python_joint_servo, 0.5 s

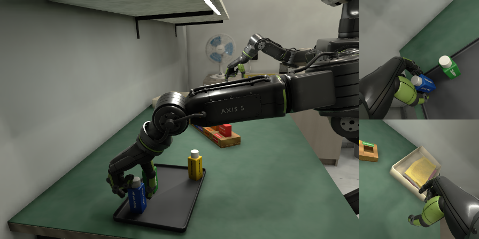R joints 66 69 -47 126 66 -87 49, 443 -284 149, 1 0 -100, 100 1 1, 41, tips 15 8 124, 15 85 125, 6 44 75, -10 40 66, -21 39 59. L joints 105 75 -117 61 109 -45 -16, 520 614 57, 1 0 -100, -100 -8 -1, 46, tips 15 -15 124, 24 -77 125, 6 -76 126, -10 -40 66, -22 -39 60. Torso joints 316. Base. Camera 237 1017 382, 36 -88 -32, -93 -36 -5
right.servo_j([1.155, 1.209, -0.826, 2.197, 1.144, -1.524, 0.856])
right.gripper.move(0.041)
right.move_thumb(0.015, 0.008, 0.124)
right.move_index(0.015, 0.085, 0.125)
right.move_middle(0.006, 0.044, 0.075)
right.move_ring(-0.010, 0.040, 0.066)
right.move_little(-0.021, 0.039, 0.059)
left.servo_j([1.841, 1.308, -2.041, 1.058, 1.903, -0.786, -0.275])
left.gripper.move(0.046)
left.move_thumb(0.015, -0.015, 0.124)
left.move_index(0.024, -0.077, 0.125)
left.move_middle(0.006, -0.076, 0.126)
left.move_ring(-0.010, -0.040, 0.066)
left.move_little(-0.022, -0.039, 0.060)
torso.move(0.316)
base.move(0.000, 0.000, 0.000)

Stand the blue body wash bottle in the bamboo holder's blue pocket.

right.move_middle(0.006, 0.043, 0.074)
right.move_ring(-0.010, 0.040, 0.065)
left.servo_j([1.837, 1.309, -2.040, 1.058, 1.904, -0.781, -0.277])
left.gripper.move(0.029)
left.move_thumb(0.015, -0.023, 0.124)
left.move_index(0.024, -0.067, 0.125)
left.move_middle(0.006, -0.064, 0.126)
